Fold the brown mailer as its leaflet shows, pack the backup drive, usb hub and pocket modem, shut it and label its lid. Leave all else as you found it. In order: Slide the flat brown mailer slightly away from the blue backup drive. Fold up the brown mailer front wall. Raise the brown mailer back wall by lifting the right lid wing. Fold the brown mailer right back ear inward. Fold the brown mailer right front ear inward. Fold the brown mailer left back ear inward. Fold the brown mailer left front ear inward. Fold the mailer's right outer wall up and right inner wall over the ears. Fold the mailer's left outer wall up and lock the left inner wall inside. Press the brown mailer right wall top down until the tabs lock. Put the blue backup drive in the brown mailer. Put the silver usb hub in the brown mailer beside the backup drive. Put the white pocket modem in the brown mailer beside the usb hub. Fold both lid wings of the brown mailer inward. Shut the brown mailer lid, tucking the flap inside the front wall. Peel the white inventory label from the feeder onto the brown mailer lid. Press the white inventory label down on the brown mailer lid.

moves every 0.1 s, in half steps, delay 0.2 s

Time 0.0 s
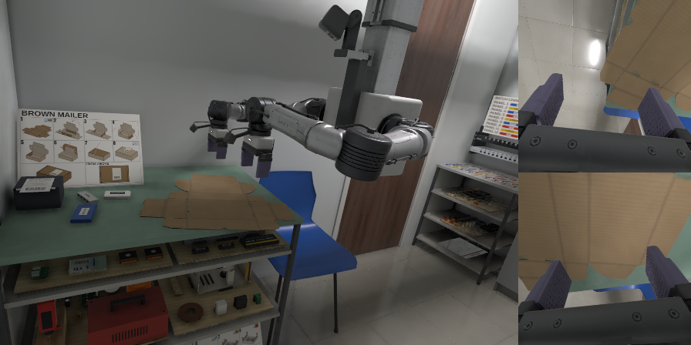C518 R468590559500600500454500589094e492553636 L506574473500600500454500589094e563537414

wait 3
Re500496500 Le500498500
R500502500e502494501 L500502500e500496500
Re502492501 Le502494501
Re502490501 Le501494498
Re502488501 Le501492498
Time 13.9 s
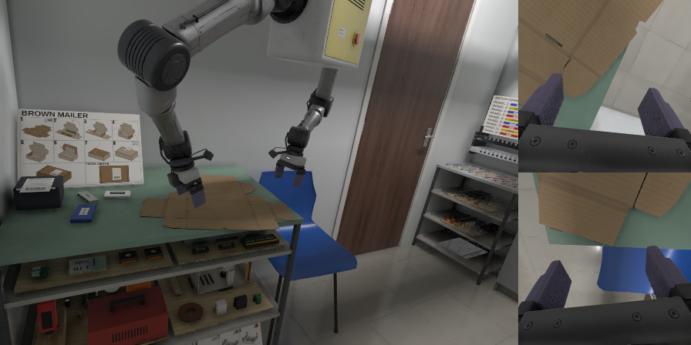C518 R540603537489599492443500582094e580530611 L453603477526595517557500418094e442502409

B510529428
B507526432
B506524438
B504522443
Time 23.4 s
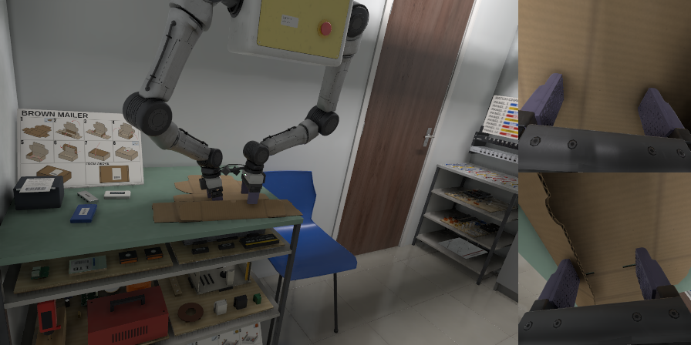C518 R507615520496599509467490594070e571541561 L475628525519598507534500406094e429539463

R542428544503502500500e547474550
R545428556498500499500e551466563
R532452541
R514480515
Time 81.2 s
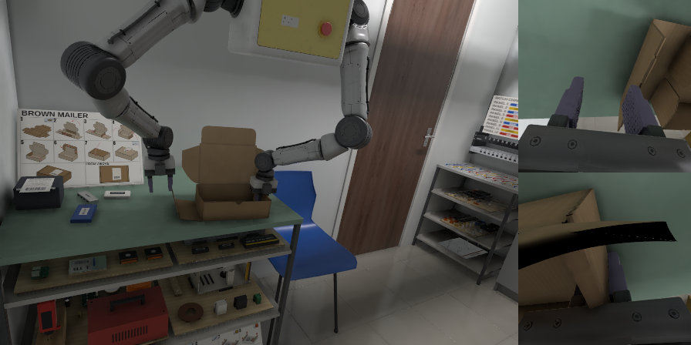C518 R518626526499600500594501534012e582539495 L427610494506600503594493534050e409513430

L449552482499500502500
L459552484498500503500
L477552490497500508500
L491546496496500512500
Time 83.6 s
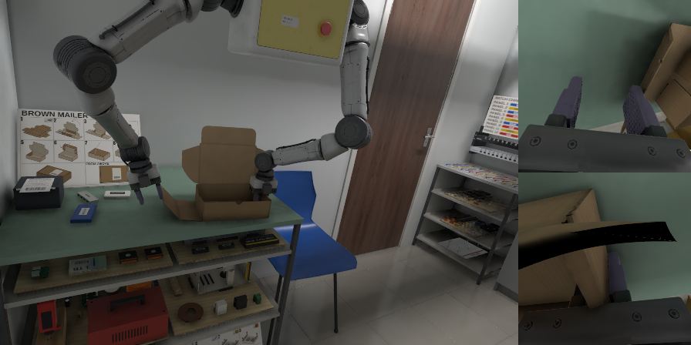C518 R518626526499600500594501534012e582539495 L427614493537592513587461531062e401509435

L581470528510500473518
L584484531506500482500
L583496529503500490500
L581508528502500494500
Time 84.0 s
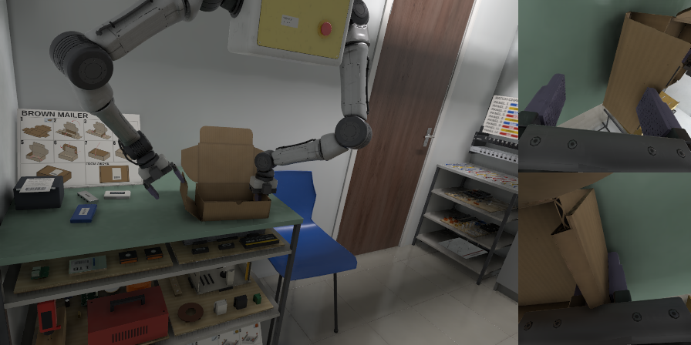C518 R518626526499600500594501534012e582539495 L442606499557579521575439527093e404511434

L577518527501500498493
L569532524
L560542520499500502478
L540548513497500510500
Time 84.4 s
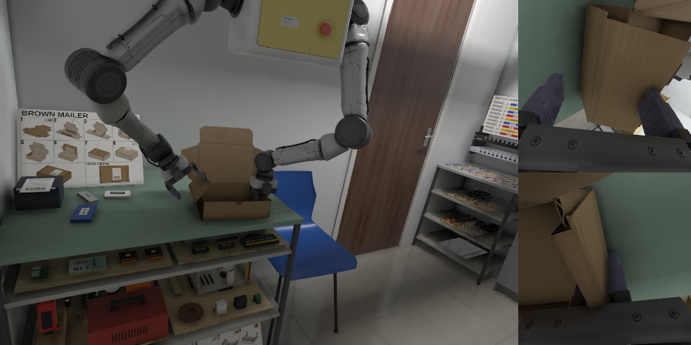C518 R518626526499600500594501534012e582539495 L459608505561576522572435526094e412520437

L522550507493500520471
L504544501488500529500
L497536498486500535472
L495532496487500538500
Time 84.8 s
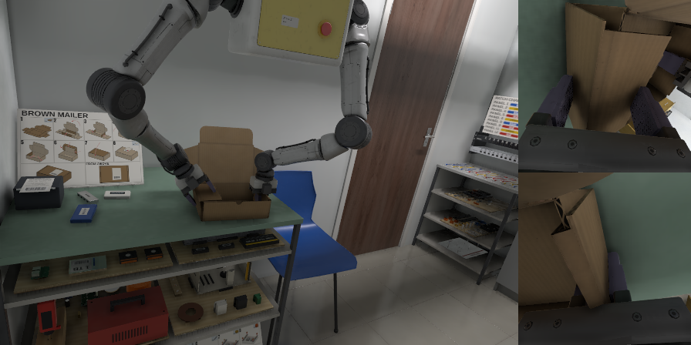C518 R518626526499600500594501534012e582539495 L466618507551584518579446528061e421527440

L492526497487500538476
L491516496486500535500
L489508494488500533490
L489502494487500538490
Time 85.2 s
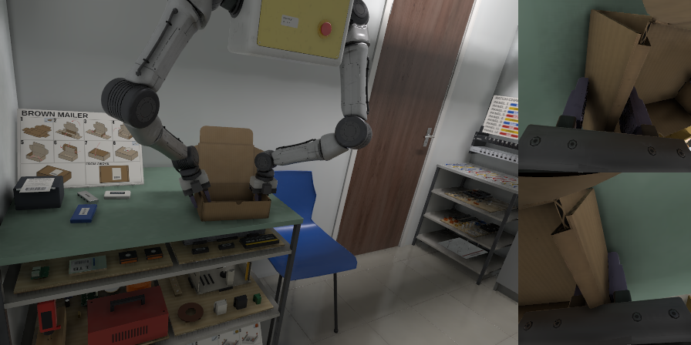C518 R518626526499600500594501534012e582539495 L464622507529595510590469532031e430531439

L485496494486500542490
L488504493489500532491
L489518494
L491522496
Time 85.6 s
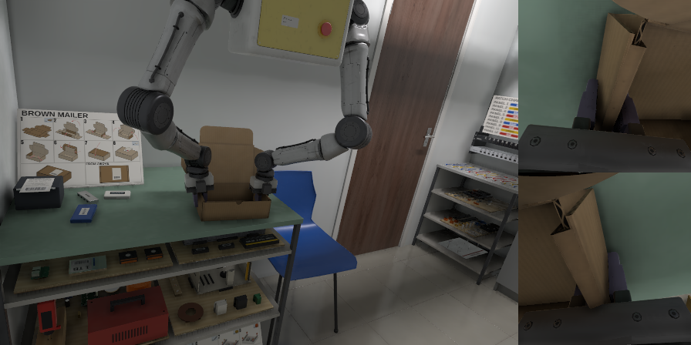C518 R518626526499600500594501534012e582539495 L462623506502600501594498534017e439534439

L491522496499500502491
L491520496498500503491
L491520496498500503492
L491520496498500503492
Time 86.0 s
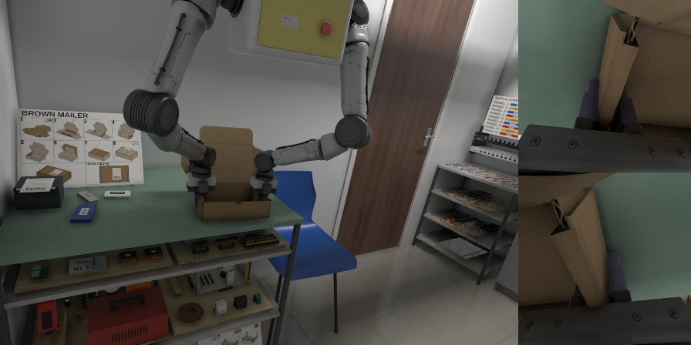C518 R518626526499600500594501534012e582539495 L462623506501600501594498534016e439534440

L492520497498500503492
hold
L497518498499500502494
L500510497500500500491
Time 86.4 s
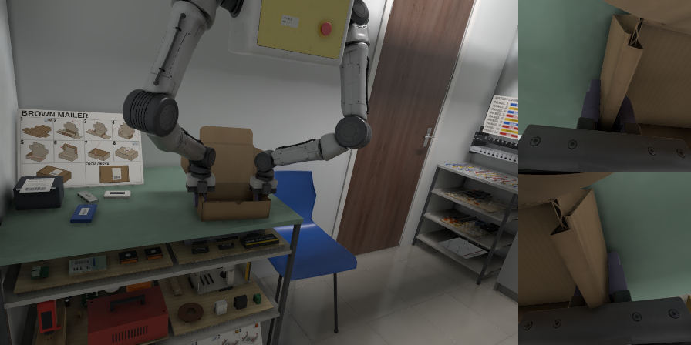C518 R518626526499600500594501534012e582539495 L461624506500600500594500534010e439535440

hold
hold
L500514497
L500518497
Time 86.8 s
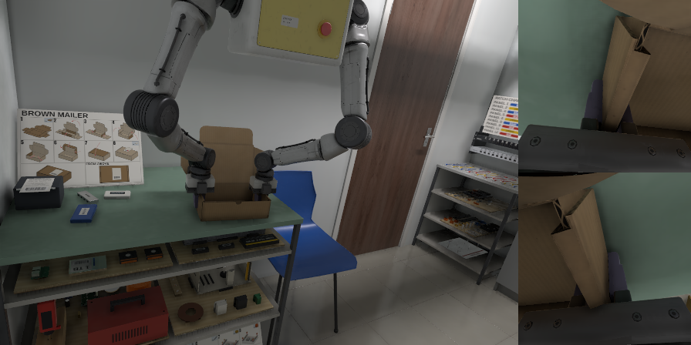C518 R518626526499600500594501534012e582539495 L461624506500600500594500534009e439535440

L500522497
L500526497
L500530497
L500530497
L500528497
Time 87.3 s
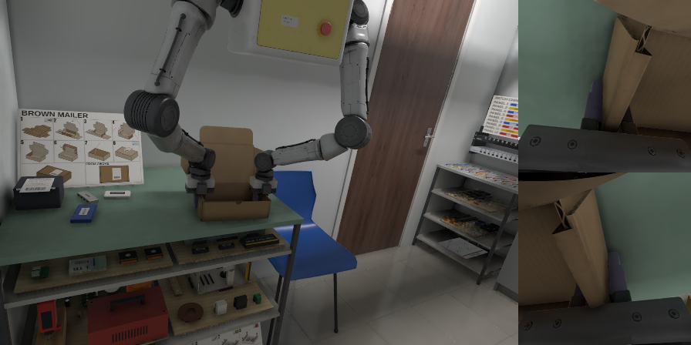C518 R518626526499600500594501534012e582539495 L461625506500600500594500534010e440535441

L500526497498500499506
hold
L500524497500500500510
L500524497500500500503
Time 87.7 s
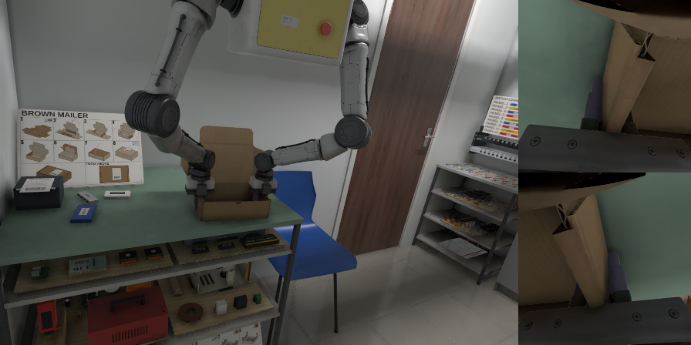C518 R518626526499600500594501534012e582539495 L461626506500600500594500534009e440535441

L500522497
hold
L498522496
hold
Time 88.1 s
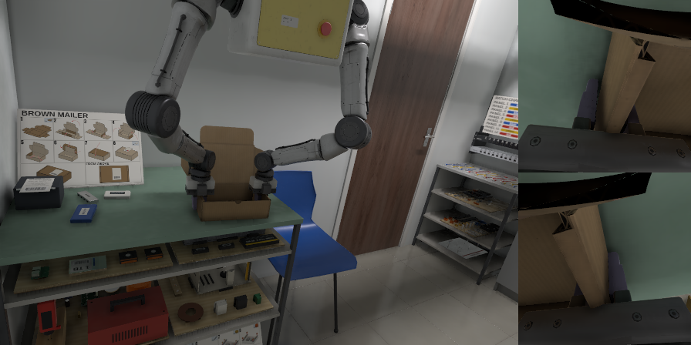C518 R518626526499600500594501534012e582539495 L461626506500600501594500534019e440535441

hold
hold
hold
R504510501501500498505 L498516496498500499505
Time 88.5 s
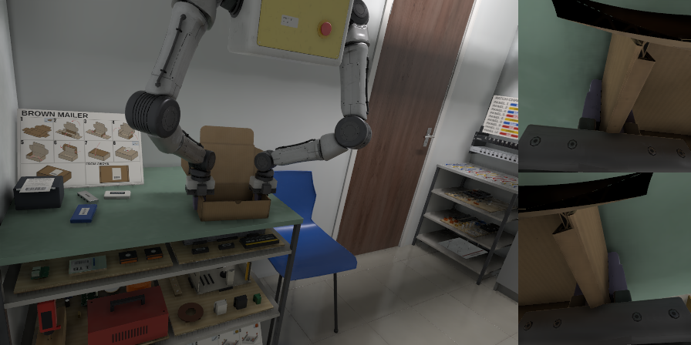C518 R518626526499600500594501534012e582539495 L461626506500600501594500534012e440535441

R504504501501500498509 L498508496498500499510
R504500501 L500502497
R504498501 L500496497
L500496497
hold
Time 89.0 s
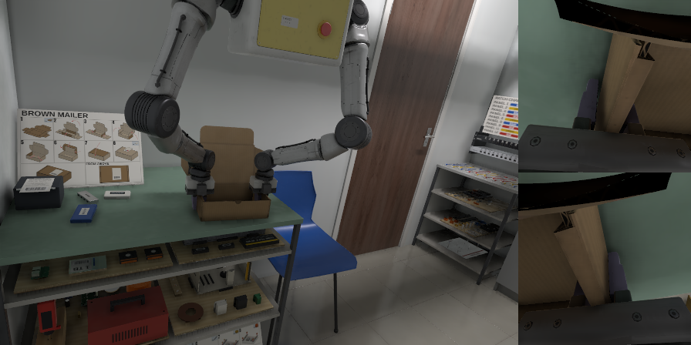C518 R518625526500600500594500534020e582539495 L461626506500600500594500534022e440535441

hold
hold
hold
hold
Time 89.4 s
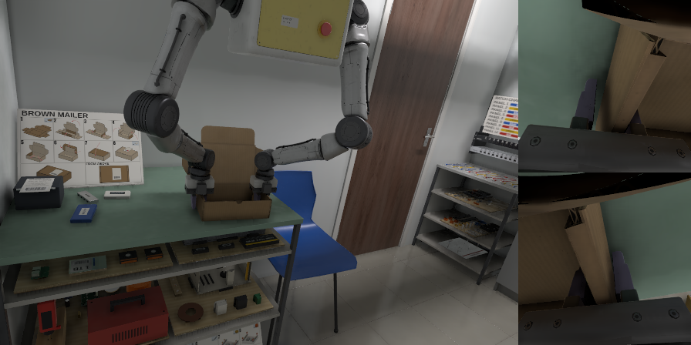C518 R518625526500600500594500534022e582539495 L461625506500600500594500534022e439535440

hold
hold
L504502501
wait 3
R500494500500500500494
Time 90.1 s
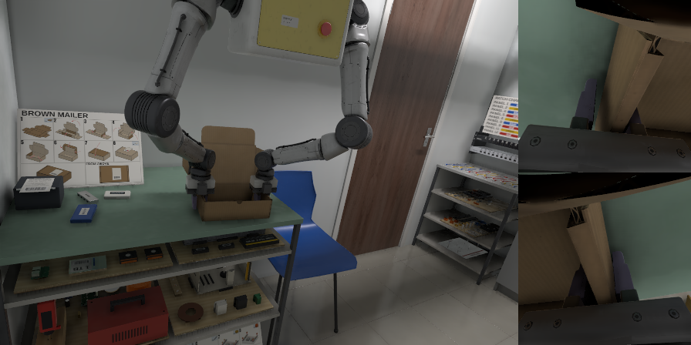C518 R518625526500600500594500534022e583539495 L462625506500600500594500534022e440535440

R500490500500500500491
R500492500
R500496500
hold
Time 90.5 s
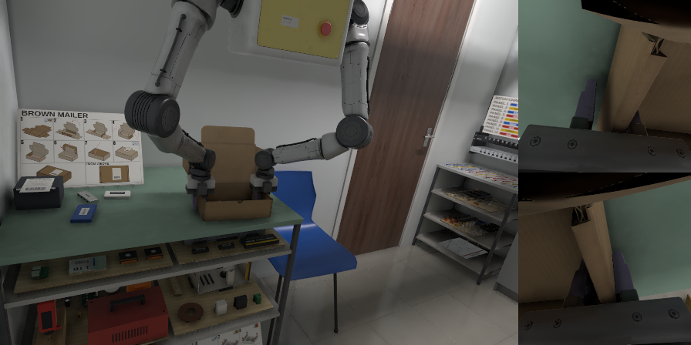C518 R518624526500600500594500534015e583539494 L462625506500600500594500534022e440535440

hold
R498502499500500500496
hold
hold
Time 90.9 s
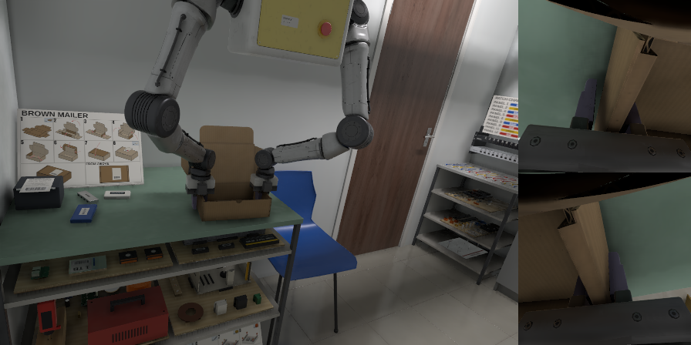C518 R518624526500600500594500534010e583539494 L462625506500600500594500534022e440535440

hold
R500500500500500500497
hold
hold
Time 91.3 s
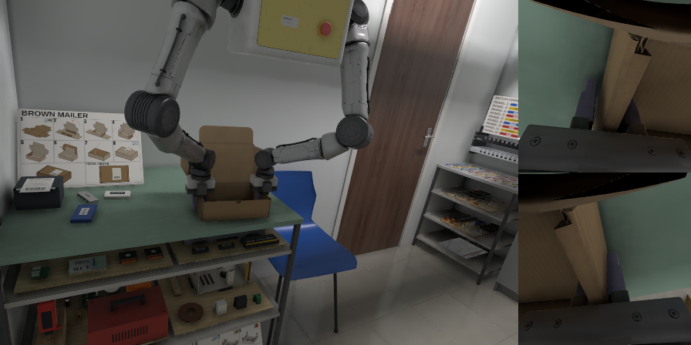C518 R518624526501600500594499534009e583539494 L462625506500600500594500534022e440535441

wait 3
R499504502
R499508502
R500510500
R501510498
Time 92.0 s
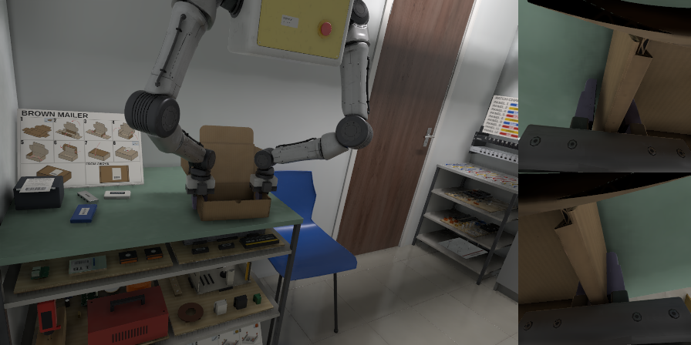C518 R518625526500600500594500534009e582539495 L462625506500600500594500534022e440535440

R501510498
R501514498
R501518498
R501522498
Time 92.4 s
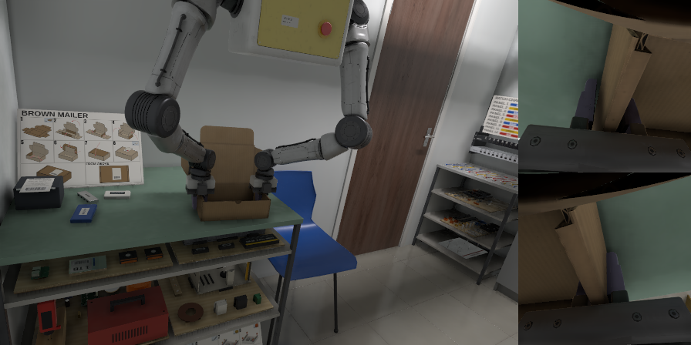C518 R518625526500600500594500534009e582539495 L462625506500600500594500534022e440535441

R501522498
R501524498
hold
R503522500
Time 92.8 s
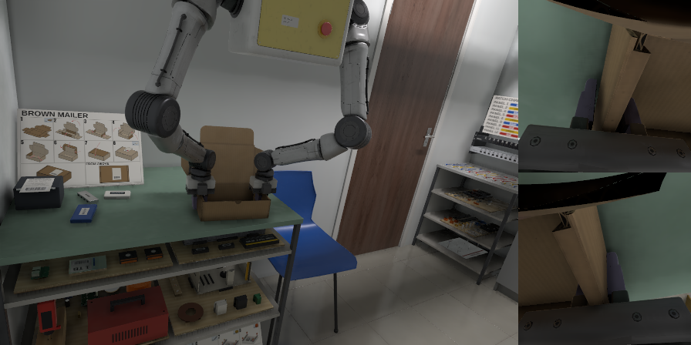C518 R518626526500600500594500534009e582539495 L462626506500600500594500534022e440535441

hold
hold
hold
hold
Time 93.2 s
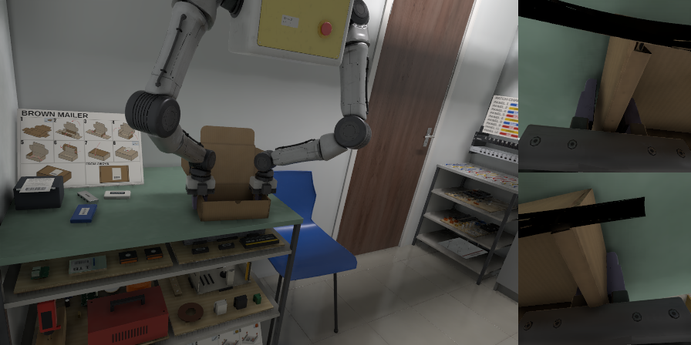C518 R518626526500600500594500534009e582539495 L462626506500600500594500534022e440535441

hold
R501518498500500500505 L497462500
R501512498500500500507 L497422500
R501508498 L496392499
R501504498500500500513 L489388494500500500508
R501498498 L456410479
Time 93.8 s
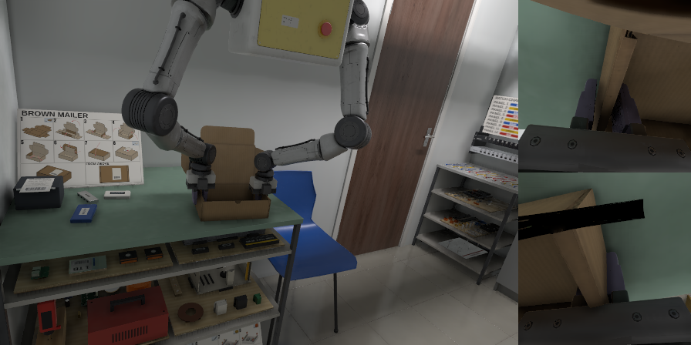C518 R518626526500600500594500534010e582539495 L462612506500600500594500534022e437532436

R503490500 L419444465500502500517
R501460498e518492493 L395478454
R500424500 L387498451500502500518
R503396500 L386508449500502500500
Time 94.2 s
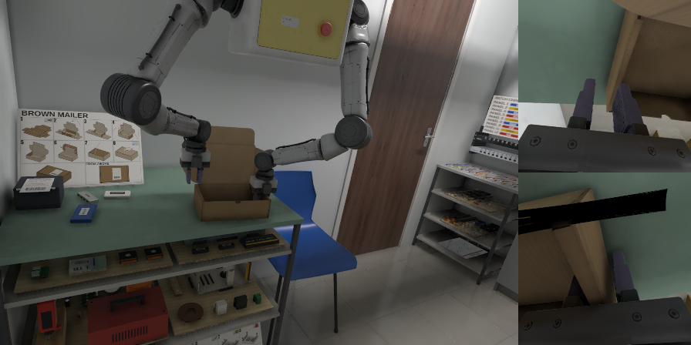C518 R518624526500600500594500534022e583539494 L451599501500600500594500533035e424521428

R507388500502494504508 L384508448499502502509
R528398509504478515500 L386506449499502502500
R554414515506460525516 L387508451500502500509
R570436517509448532500 L389508452e431430506
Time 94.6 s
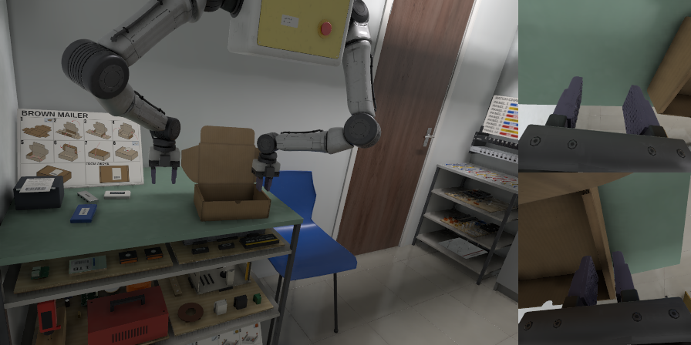C518 R519603526497600501593502537022e593534490 L427600490500600500595500532057e409507424

R568454519510444537519 L386508449500502500509
R559464524510444537500 L384506448
R547468530510444537503e619446619 L387508451500504500509
R524472541510442537500e589454634 L389512452
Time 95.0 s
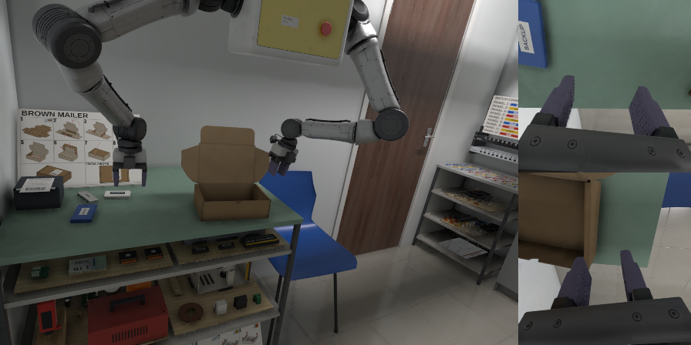C518 R533590530471596501568520571044e621525503 L401602479500600500595500530074e395493426

R502476554508442539500 L395520457
R481478563508444539500 L426544469
R470480570508444539500 L463566482
R466482572510444537500 L494554495
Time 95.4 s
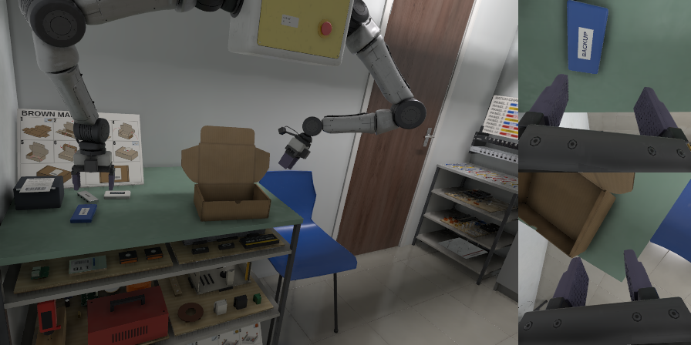C518 R536585538451587492533527591046e635518531 L381605470500600500596500529083e390489431

R467482570509448534500
R475488546505466524500
hold
hold
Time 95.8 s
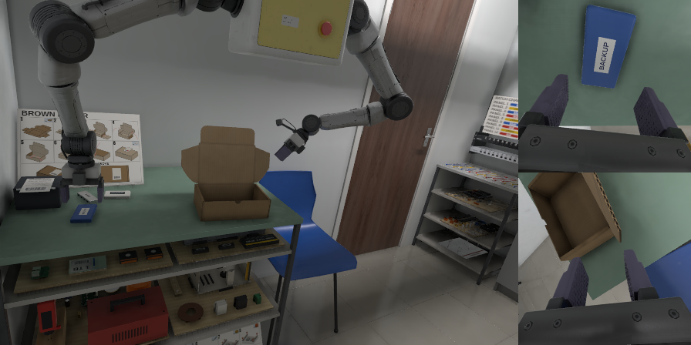C518 R529581552436573476491524597046e632514557 L379613470500600500596500529083e393496432

hold
hold
hold
L494526515
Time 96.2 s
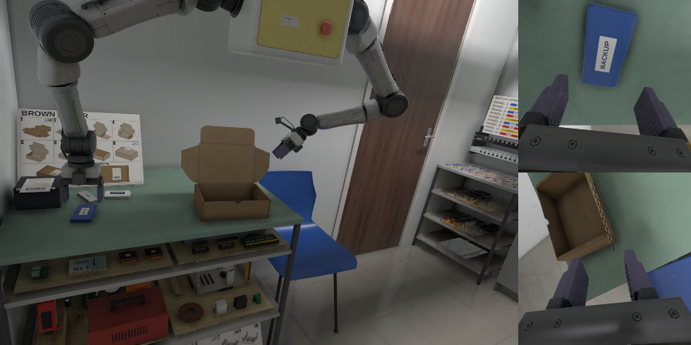C518 R529581553436572474488524596046e632514558 L379613469500600500596500529083e393496432

L487552528
L490566527
L496560512
L499544502
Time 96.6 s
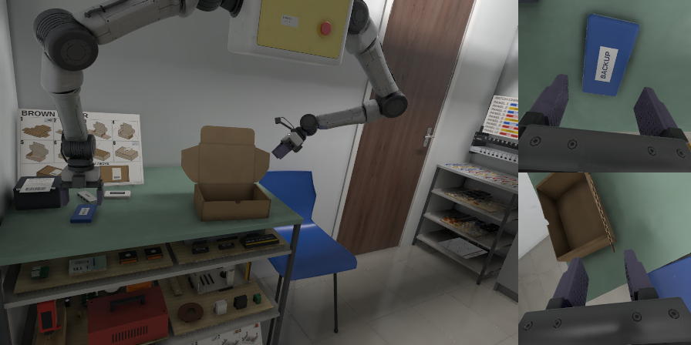C518 R529581553436572474488524596046e632514558 L377622473501600500596499529083e396505437

L500530500
L500514500
hold
hold
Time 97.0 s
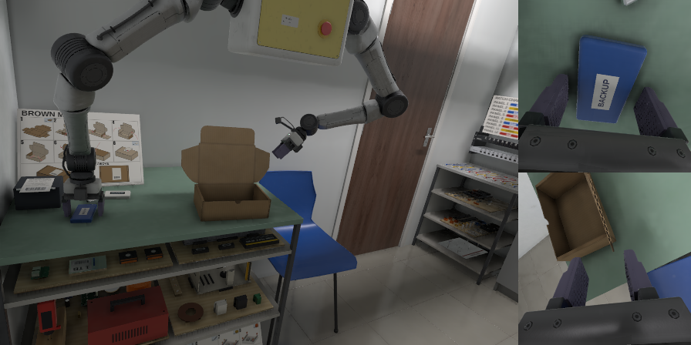C518 R529581553436572474488524596046e632514558 L377629474501600500596499529083e400512440

L500500500500500500460
L500500500500500500460
L500500500500500500460
hold
L500500500500500500460
